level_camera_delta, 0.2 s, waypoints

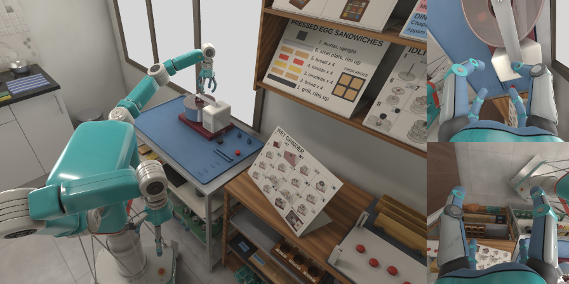R -150 698 463, 0 100 0, -5 0 100, 126, tips 0 -73 123, 72 0 123, 0 72 123, -72 0 123. L -39 738 1402, -6 100 -7, 41 9 91, 62, tips 0 38 123, 38 0 123, 0 -38 123, -38 0 123. Base. Camera 1035, 0 63 78, 100 0 0

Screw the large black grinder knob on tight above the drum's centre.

R501500500i500500500r500500500 L503509448500533496501t500500500i500500500m500500500r500500500 B500500500
